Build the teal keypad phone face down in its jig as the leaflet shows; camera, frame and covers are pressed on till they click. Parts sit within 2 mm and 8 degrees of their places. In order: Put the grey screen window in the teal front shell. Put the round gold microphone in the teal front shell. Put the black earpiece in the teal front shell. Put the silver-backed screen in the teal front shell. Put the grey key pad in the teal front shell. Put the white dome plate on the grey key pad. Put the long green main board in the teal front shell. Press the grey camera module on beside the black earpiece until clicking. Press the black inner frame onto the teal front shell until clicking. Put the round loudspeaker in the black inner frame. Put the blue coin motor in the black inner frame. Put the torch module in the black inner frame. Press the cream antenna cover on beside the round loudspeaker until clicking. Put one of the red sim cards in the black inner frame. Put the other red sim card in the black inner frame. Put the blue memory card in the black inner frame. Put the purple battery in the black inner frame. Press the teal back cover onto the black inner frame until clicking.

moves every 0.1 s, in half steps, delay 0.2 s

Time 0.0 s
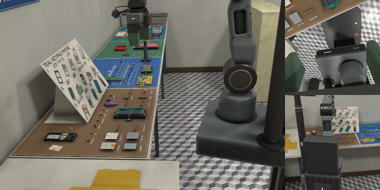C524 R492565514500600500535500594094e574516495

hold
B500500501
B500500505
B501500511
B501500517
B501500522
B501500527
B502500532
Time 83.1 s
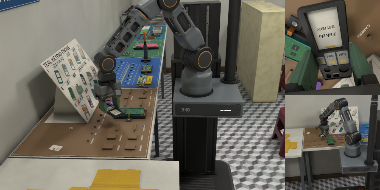C524 R460629506500600500427500431048e518527536

R560522548500422500500
R544528534502444498500
R522530517502468498500
R505524505
R500514500500496500500
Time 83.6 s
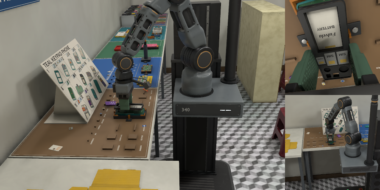C524 R474633518500600500486500401048e527521542

hold
hold
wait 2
R500504500
R500508500
hold
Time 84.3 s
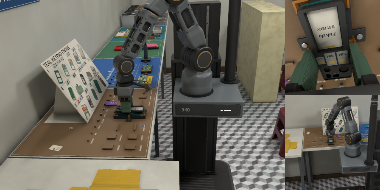C524 R475636518500600500489500401048e525522541

R500502500
hold
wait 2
R500504500
R500508500
R500512500
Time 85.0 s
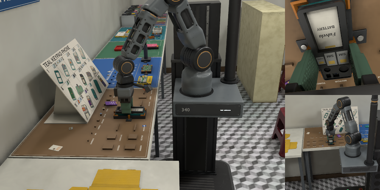C524 R475637518500600500489500401048e524523541

R500516500
R500522500
R500526500
R500530500
R500532500
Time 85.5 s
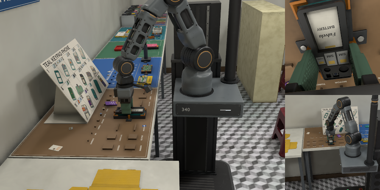C524 R475638518501600500489500401048e523523540

R500534500
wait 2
R500526500
R500518500
R500512500
R500508500
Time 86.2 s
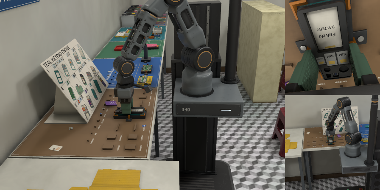C524 R475638518500600500489500401048e524523540

R500506500
R500504500500500500510
R500504500500500500505
hold
hold
R500500500
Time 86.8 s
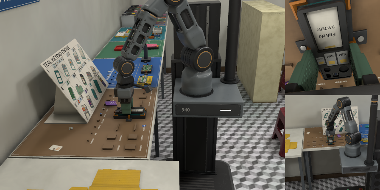C524 R475638518500600500489500401053e524523541

R502488500
R500478500
R500476500
R500480500
R500488500
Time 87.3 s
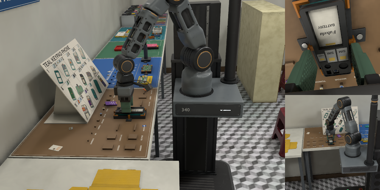C524 R475635518500600500489500401053e525522541

hold
hold
hold
hold
R498488514500504500474
R494476531500508500500
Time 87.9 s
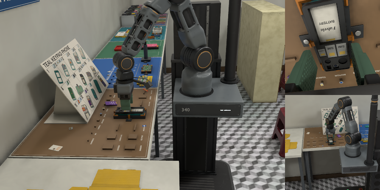C524 R475633518500600500489500401053e527521542

R487474569500520500500
R480484602500532500500
R477492624500544500500
R477496630500552500500
R477500630502556500500
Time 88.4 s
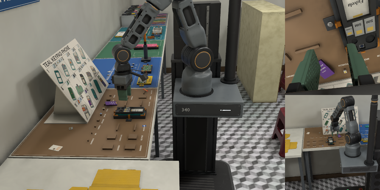C524 R471629534500600499472499404038e530519548

R474500632502558500500
R476502632502560498500
R476500632502558500500
R477502630502554500500
R475500630502550500500
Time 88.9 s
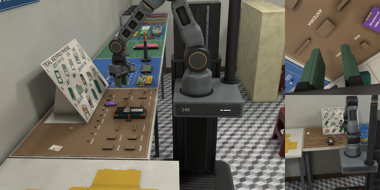C524 R465628568500600499428499430027e527520558

R474502632502540500500
R472500632502528500500
R471500629502514500500
R467500629
R461502626
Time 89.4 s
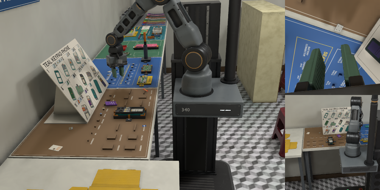C524 R459628601499600500409499459027e520525570

R455502623
R446506620
R443514611
R452534586
R466550558500502500500
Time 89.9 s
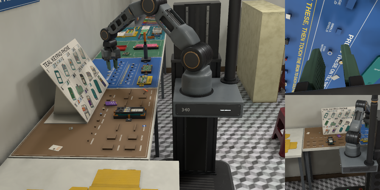C524 R447629633500600500408499460027e509538587

R480552530
R490540511502500500500
R498522500
R500508498
hold
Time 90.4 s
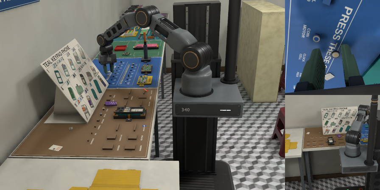C524 R441639644500600500408500460027e501553596

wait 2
R495512505
R490524511
R493528509
R497518504
hold
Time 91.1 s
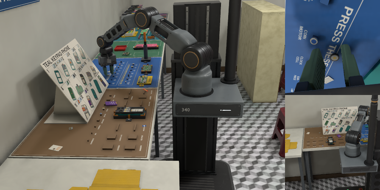C524 R440642645500600500408500460027e500556597

hold
R500502500
hold
hold
R500502500500500500485
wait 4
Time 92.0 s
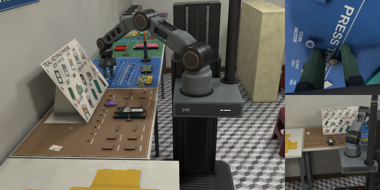C524 R440644645500600500408500460026e500557598

hold
R500490500
R500472500
R508446487
R521424466
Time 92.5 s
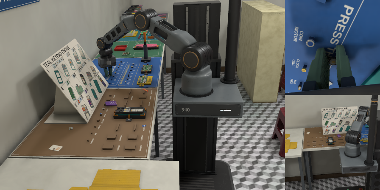C524 R440643645500600500408500460014e500557597

R536428438
R550456412
R555484392
R552494384
R542498379
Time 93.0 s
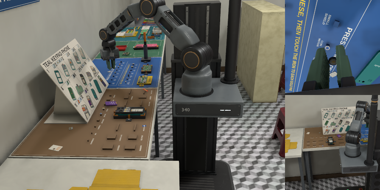C524 R448629631500600500408500460014e508541588

R535502375
R529502373498494500500
R525500374498484500500
R521500374498472500500
R517502371498462498500
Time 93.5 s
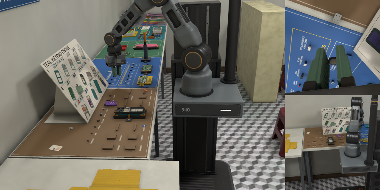C524 R458628599499600500409500458014e518527572

R515502371500456500500
R517500371500452500500
R517500371498450500500
R515500371498448500500
R515502371498446500500
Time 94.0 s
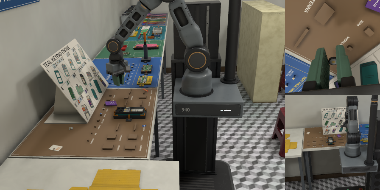C524 R463628566499600501430500428014e524521559

R517502371498448500500
R517504373498452500500
R515506373500454500500
R514512383500460500500
R511520401498470500500
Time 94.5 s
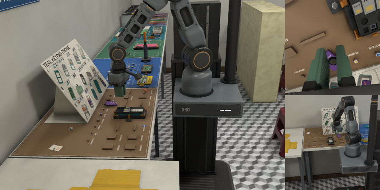C524 R467629534500600500468500405014e527520549

R507526430498480498500
R503530464498488500500
R500526488
R500514498
hold
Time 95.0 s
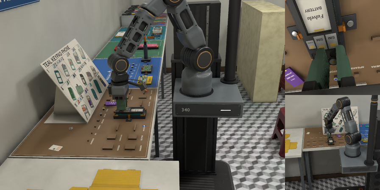C524 R469635516500600500488500401014e523523540

hold
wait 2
R498504498
R498506498
hold
R500502500
